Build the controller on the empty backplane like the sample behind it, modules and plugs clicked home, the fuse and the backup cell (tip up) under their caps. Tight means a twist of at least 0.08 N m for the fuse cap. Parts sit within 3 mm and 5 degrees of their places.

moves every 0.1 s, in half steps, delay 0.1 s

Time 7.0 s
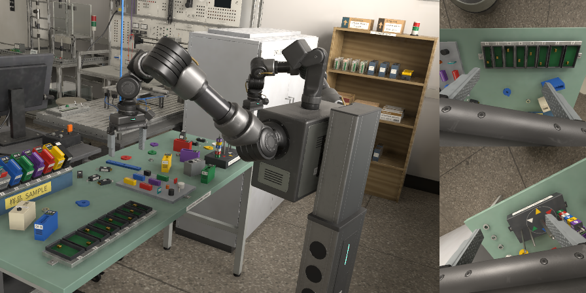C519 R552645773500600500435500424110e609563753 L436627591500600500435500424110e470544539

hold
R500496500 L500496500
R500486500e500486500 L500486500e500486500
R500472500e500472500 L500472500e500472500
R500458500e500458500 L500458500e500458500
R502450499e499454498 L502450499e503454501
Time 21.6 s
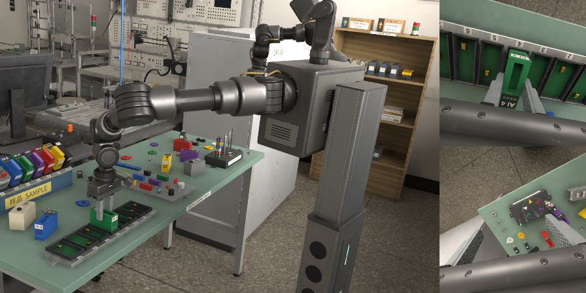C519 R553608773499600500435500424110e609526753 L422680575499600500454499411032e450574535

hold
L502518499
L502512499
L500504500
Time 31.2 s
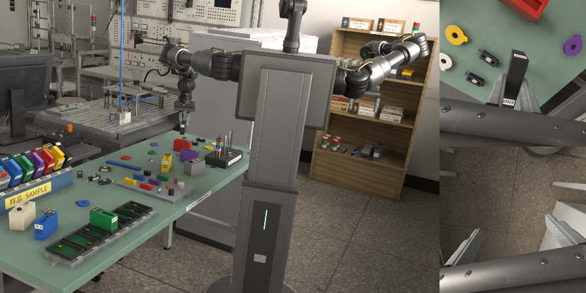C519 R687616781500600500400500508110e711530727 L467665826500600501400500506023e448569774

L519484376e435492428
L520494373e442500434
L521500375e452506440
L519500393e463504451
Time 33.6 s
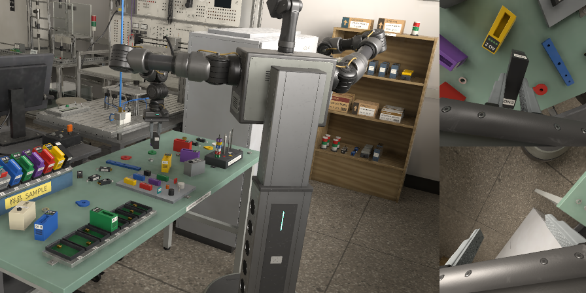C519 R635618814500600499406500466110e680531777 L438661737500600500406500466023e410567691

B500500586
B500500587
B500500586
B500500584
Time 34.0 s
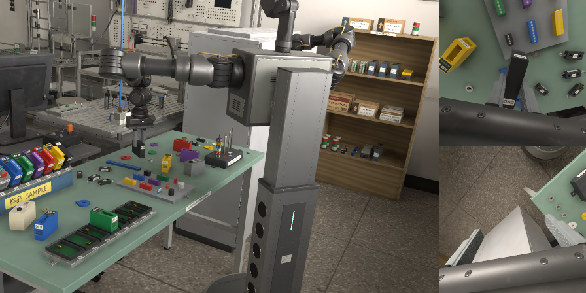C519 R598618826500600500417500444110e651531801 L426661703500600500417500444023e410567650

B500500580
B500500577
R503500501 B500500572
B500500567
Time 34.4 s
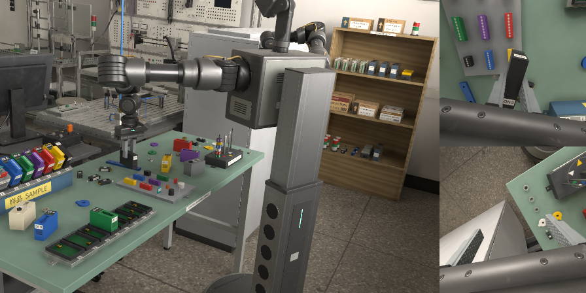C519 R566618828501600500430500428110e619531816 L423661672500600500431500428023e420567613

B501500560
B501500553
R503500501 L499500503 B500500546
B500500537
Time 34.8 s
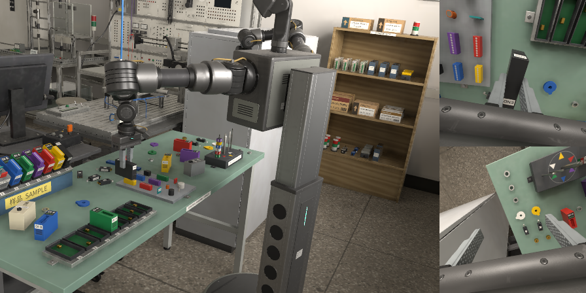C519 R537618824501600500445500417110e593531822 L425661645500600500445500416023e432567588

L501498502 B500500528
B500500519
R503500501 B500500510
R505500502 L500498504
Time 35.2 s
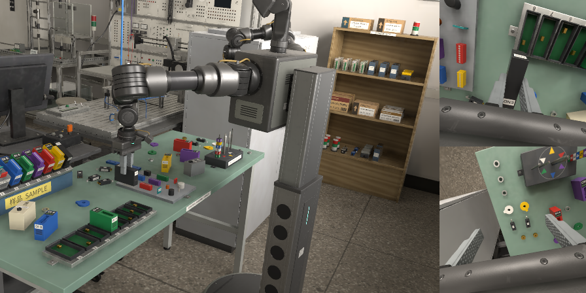C519 R521618820501600500454500411110e580531823 L429661629500600500455500411023e440567576

R503500503
L501500502
hold
hold
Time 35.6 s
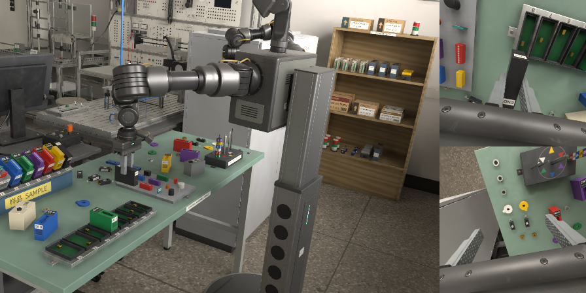C519 R521618820500600500455500411110e579531824 L429661629500600500455500411023e441567576

hold
hold
hold
L520512485
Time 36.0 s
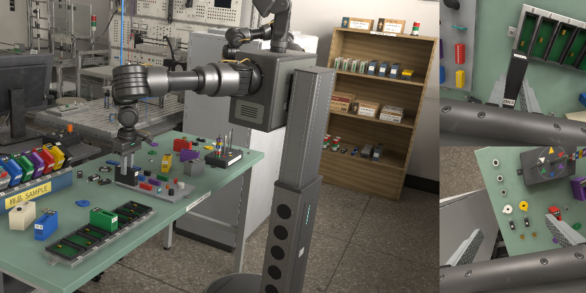C519 R521618820500600500455500411110e579531824 L429661629500600500455500411023e441567576

L538528468
L555542452
L559546450502502499500
L551546458
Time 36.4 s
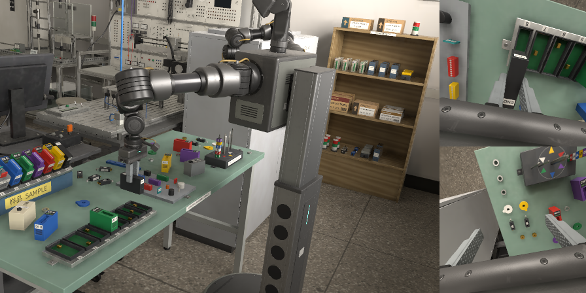C519 R521618820500600500455500411110e579531824 L437667623500600500455500411023e444569571

L537540470
L518524486
L505508496
hold
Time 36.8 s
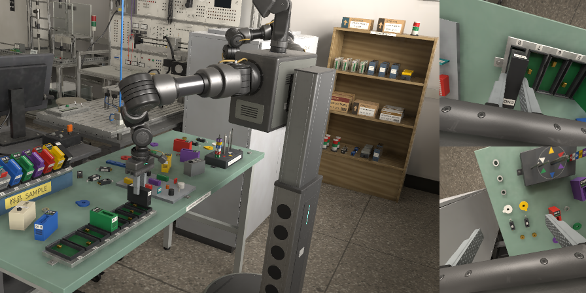C519 R521618820500600500455500411110e579531824 L443674617500600500454500411023e449572566

hold
L500510500
L500520500499500503500
L500524500
L500522500
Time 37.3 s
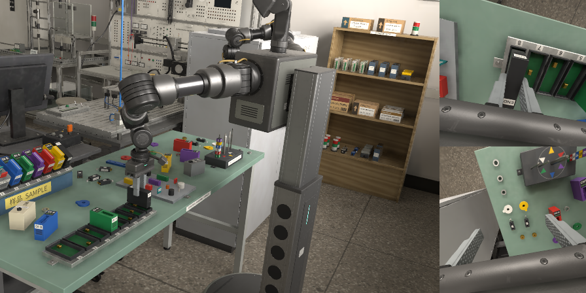C519 R521618820500600500455500411110e579531824 L443676617500600500454500411023e448573566

L500520500
L500522500
L500526500
L500528500
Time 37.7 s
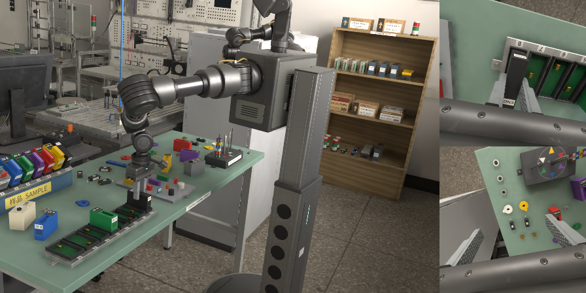C519 R521618820500600500455500411110e579531824 L444679617499600499454499411023e447574568

L500524500
L500524500501500497500
hold
hold
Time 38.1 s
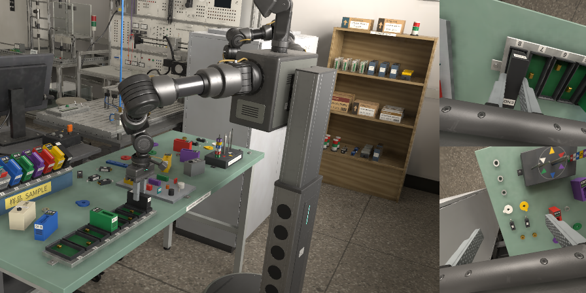C519 R522618820500600500455500411110e579531824 L443680617499600499454499411023e447574568

L500510500
L500500500
L500498500
L500496500
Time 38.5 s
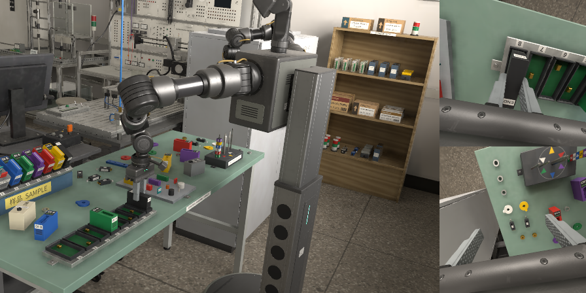C519 R521618820500600500455500411110e579532824 L443680617499600500454500411023e447574567

hold
hold
hold
L500498500500500500510
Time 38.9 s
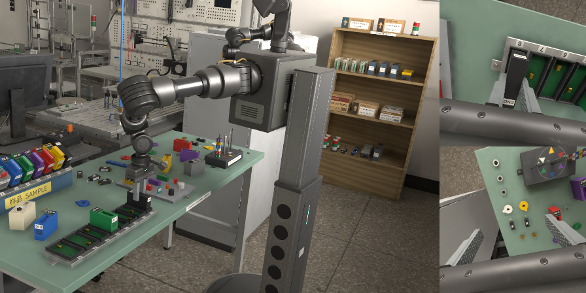C519 R521618820500600500455500411110e579531824 L443680617499600500454500411023e448574567

L500498500500500500507
hold
L502496499
L502478499
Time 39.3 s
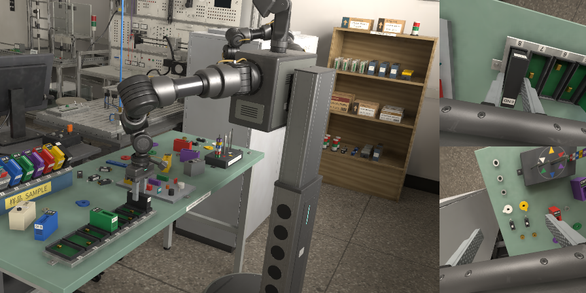C519 R521618820500600500455500411110e579531824 L443680617499600500454500411030e448574567

L502454505500502500500
L504440533500510500500e486478513
L508440567500520500536e458476549
L509456605499530498500e428484595
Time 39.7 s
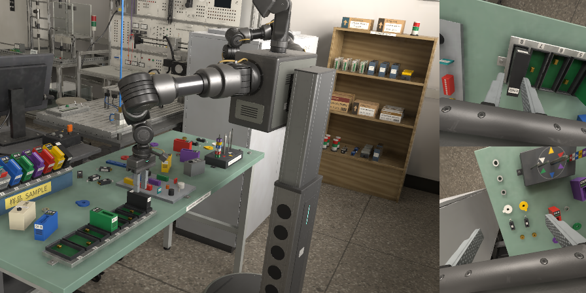C519 R521618820500600500455500411110e579531824 L444672619499600500452500412030e448572567

L513476628497536499500
L514492640497540499500
L516496641500542500500
L517500639500540500500e448504660
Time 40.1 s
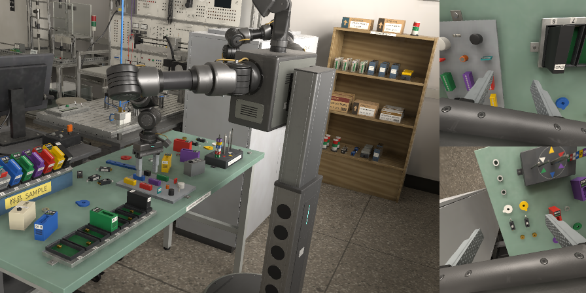C519 R521618820501600500455500411110e579531824 L446666646500600499430499428066e433570591

L517500639502540499500e466498661
L516500641500542500500
L516500641500542500500
L516500640500540500500
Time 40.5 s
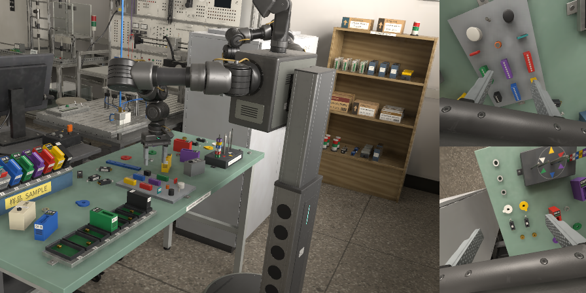C519 R521618820500600500455500411110e579531824 L450666671500600499415499448066e425570623

L516500640502540499500
L515500638502540499500e524500629
L516502640502542499500e534496631
L515504638500540500500
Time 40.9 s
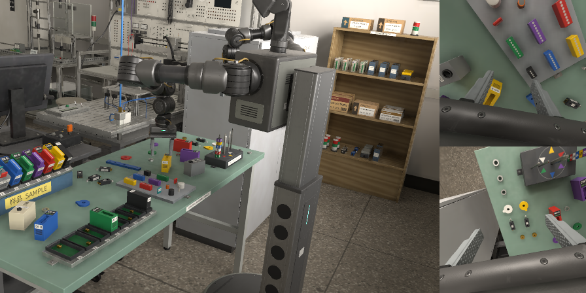C519 R521618820500600500455500411110e579531824 L453666703500600499403500478066e427571651

L515510629500538500500
L512520602501530502500
L507528571503520501500
L502522534503510501500
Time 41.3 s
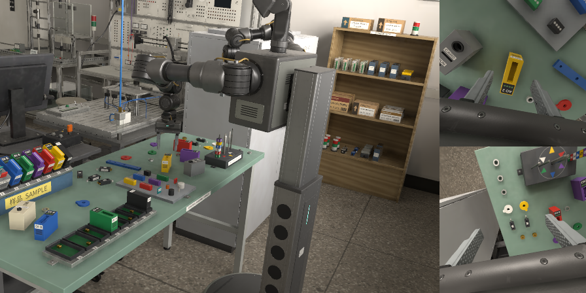C519 R521618820500600500455500411110e579531824 L456669727500600499400500502066e437572675

L499510512
hold
L499500498500500500500
hold
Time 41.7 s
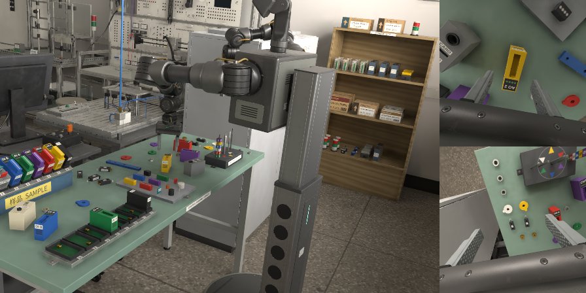C519 R521618820500600500455500411110e579531824 L456671729500600500400500505066e439574679

hold
L499516498
L499534498500498500484
L499544498
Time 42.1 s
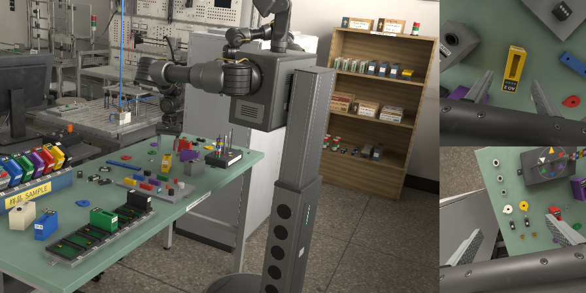C519 R521618820500600500455500411110e579531824 L456672730500600500400500505066e439575679

L500542500
L500540500
L499536498e506518504
L500520500
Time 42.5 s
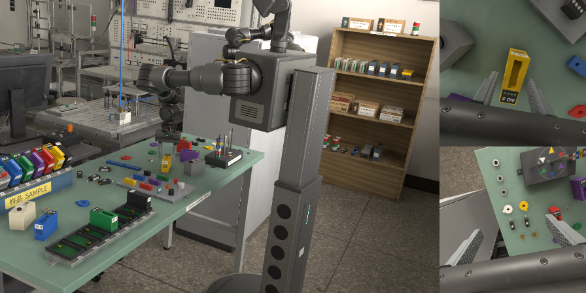C519 R521618820500600500455500411110e579531824 L456682729500600499400500504050e441581679

L500506500
hold
L500500500500500500472
hold
hold
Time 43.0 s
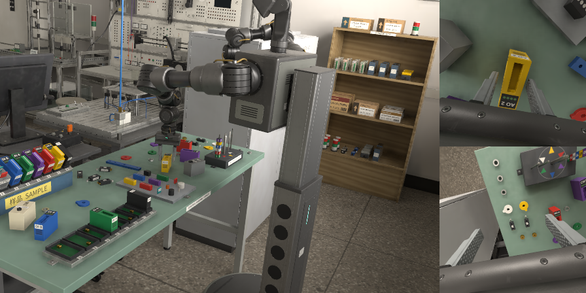C519 R521618820500600500455500411110e579531824 L456683729500600500400500504050e441582680

hold
hold
hold
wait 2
L502470499
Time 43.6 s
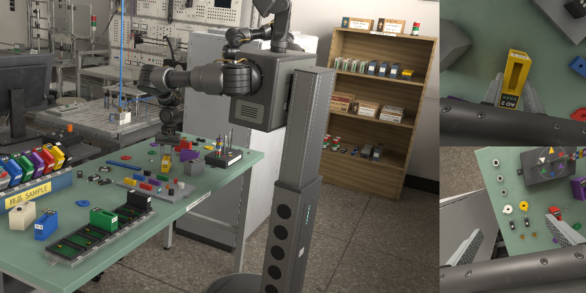C519 R521618820500600500455500411110e579531824 L456683729500600499400500504032e441582680

L501440497
L498406495
L499394483500496500500
L492404447500486500500e465432445
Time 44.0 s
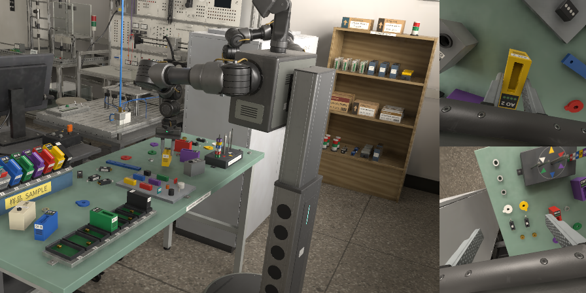C519 R521618820500600500455500411110e579531824 L456676729500600500400500504032e439575678

L487432407500474500500e456448415
L481460377499468498500e452464390
L479480363499464498500e456464381
L480496356499462498500e464476374
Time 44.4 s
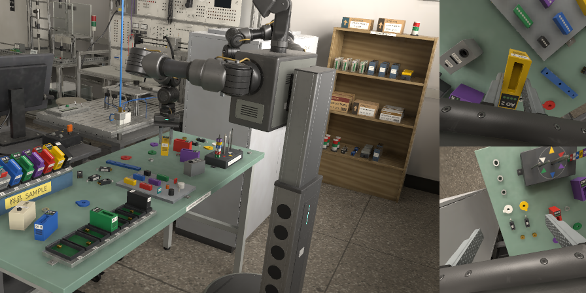C519 R521618820500600500455500411110e579531824 L454658714499600500401499489032e431564663

L481498358500462500500e472486366
L483500357500462500500
L481498358500462500500
L481500358497462499500
